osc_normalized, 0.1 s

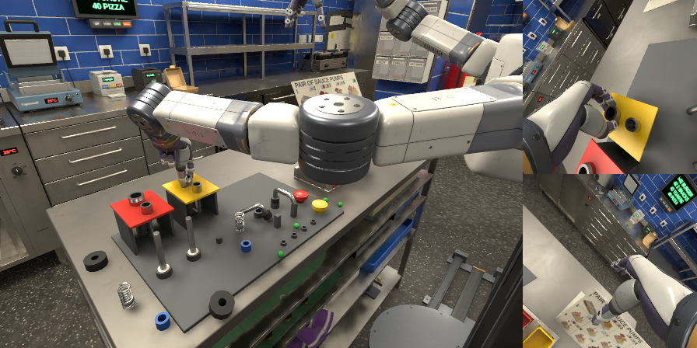R 623 -125 445, 0 0 -100, 100 0 0, 96, tips 15 -12 123, 21 106 124, 4 106 125, -13 107 122, -28 104 102. L 700 372 106, 0 0 -100, -60 80 0, 23, tips 15 -28 124, 24 -66 125, 5 -65 124, -9 -40 58, -21 -40 54. Base. Camera 233 792 421, 46 -77 -45, -86 -51 0

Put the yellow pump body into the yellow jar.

[0.000, 0.000, 0.000, 0.000, 0.000, 0.000, -1.00, 0.000, 0.000, 0.000, 0.000, 0.000, 0.000, 0.000, 0.000, 0.000, 0.000, 0.000, 0.000, 0.000, 0.000, 0.000, -0.003, 0.000, 0.042, 0.000, 0.000, 0.000, 0.83, 0.000, 0.000, 0.000, -0.002, 0.002, 0.006, 0.000, 0.000, 0.000, -0.003, -0.005, -0.009, -0.003, -0.007, -0.008, 0.000, 0.000, 0.000]
